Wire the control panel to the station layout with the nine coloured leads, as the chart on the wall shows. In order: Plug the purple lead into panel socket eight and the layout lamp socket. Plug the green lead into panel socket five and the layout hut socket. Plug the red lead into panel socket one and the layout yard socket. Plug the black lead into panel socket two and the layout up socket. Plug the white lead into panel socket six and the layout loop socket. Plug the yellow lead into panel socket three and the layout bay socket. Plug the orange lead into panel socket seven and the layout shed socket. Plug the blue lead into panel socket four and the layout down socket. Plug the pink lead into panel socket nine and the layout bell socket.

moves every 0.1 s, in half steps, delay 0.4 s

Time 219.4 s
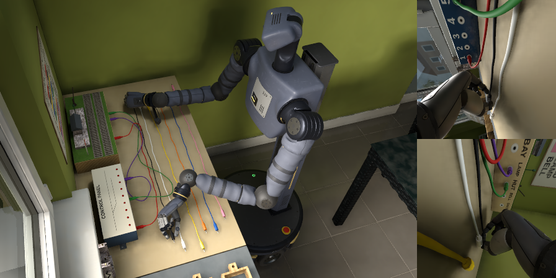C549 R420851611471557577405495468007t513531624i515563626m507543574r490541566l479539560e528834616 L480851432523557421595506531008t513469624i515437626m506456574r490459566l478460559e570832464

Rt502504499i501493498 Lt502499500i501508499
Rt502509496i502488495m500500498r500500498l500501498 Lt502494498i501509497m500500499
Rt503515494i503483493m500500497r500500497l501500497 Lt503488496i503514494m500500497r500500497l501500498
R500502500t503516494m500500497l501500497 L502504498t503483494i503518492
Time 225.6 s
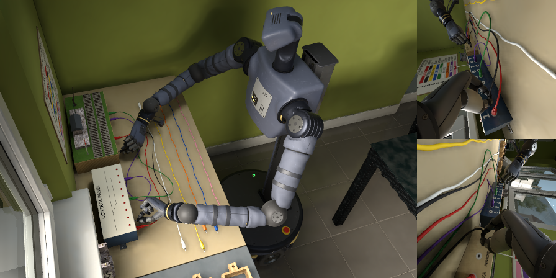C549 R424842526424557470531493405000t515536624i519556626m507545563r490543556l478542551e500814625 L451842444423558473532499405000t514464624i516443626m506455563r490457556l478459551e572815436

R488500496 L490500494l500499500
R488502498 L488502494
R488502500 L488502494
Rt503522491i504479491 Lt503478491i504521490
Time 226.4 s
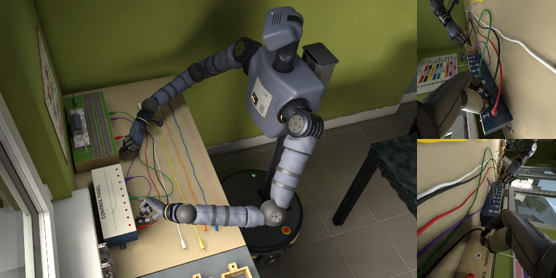C549 R423842526424557470532493405000t515536624i516555625m507545563r490543556l478542551e499813624 L450842443423558473532499405000t514463624i516444626m506455563r490457556l478458551e570815437

R500502502t500496500i499503500 L500504500t500504500i499497500
R502504502i499505499m500500502r500499502l500498504 L502504500t501505500i499495499m500502503r500501502l500500502
Rt500506500i500498499m499499511r500498510l501497509 L504504498t502494500i501508499m500502511r500503510l501503509
Rt500506500i500499500 Lt501493500i501507500l501503508
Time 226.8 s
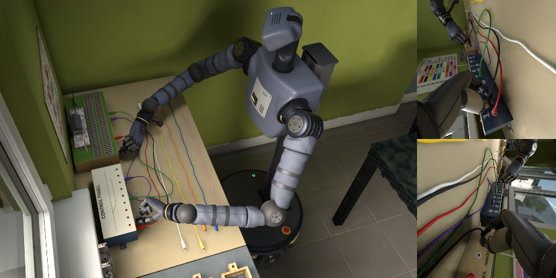C549 R423842526424557470531493405002t514534624i516558626m507545563r490543556l478542551e499813625 L450842444423558473532499405002t514465625i516441626m506455563r490457556l478458551e571815436

Rt501506500i500501500
Rt501501500i500499500 Lt501494498i501508497
Rt501510496i502488496m500500499r500500499l500500499 Lt502484494i503518493m500499498r500499498l500500498
Rt503521492i504478492m500500497r500500497l500500497 Lt503474489i505527487m500500497r500500497
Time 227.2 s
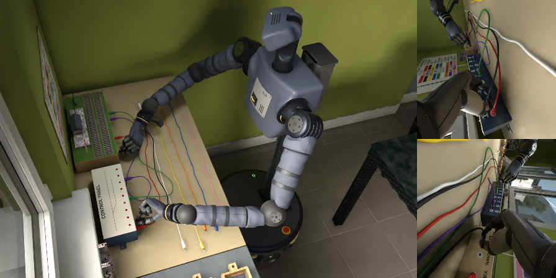C549 R423843526424557471531493405003t514534625i516560625m506543570r490541562l479539557e499813625 L450843443423558473532499405002t515466625i516441626m507457570r490460562l479460557e571815437

Rt503528487i505473487m500500497l501500497 Lt504472487i506530485m500500497r500500497l501500497
Rm500500497r500500497 Lt504472488m500500497r500500497l501499497
Rt504527488m500500497r500500497l501501498 Lm500500497r500500497
Rm500500497l500500498 Lm500500497r500500497l500500498
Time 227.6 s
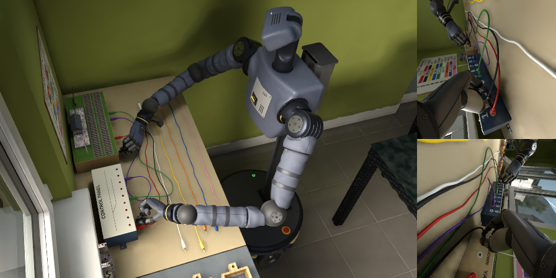C549 R423843526424557471531493405000t515537624i516559625m506544573r490541565l479539559e499813625 L450843443423558473532499405000t515464624i516443626m506456573r490460565l479461558e571815437

Rt505523490i504477490m500500497r500500497l500500498 Lm500500497r500500497l500500498
Rt504515495i502485495m500500497l500500498
Rt503511496i502489496m500500497r500500497l500501498 Lm500500497r500499497l500499498
R498500500t504515495i503485495m500500497l500501498 L500498498t506466483i508536480m500500497l500499498
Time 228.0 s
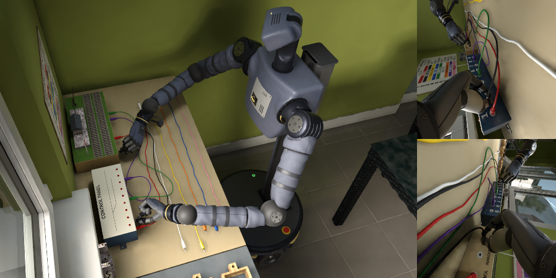C549 R423843526424557471531493405000t514538624i517558625m506544570r490541562l479539556e499813625 L450843443423558473532499405000t514463624i516443626m506456569r490460561l479460555e571815437

R496500500t503516494i502484494m500500497r499501498l500501498 L498498496t506464481i508537478
R492500498m500501498 L494498496m500499498r499499499l500499499
R488500496t503520492i503480491l500501499 L490498494
R486500498t504523490i505477489m500501499r500501499 L488498492
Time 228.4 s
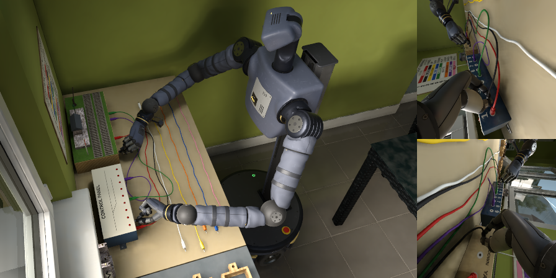C549 R423843526424557470531493405000t514537624i516559625m506544566r491540558l479540553e499813625 L450843443423558473532499405000t514463624i516443626m507456565r491459558l479460552e571815437

R482502500t504527488i505474487 L484500490r500498499
R480502500t504530485i506471485r500502499 L482500488
R480502498t504533483i506468483 L482500488
R478502497t505534482i507467481 L482500488
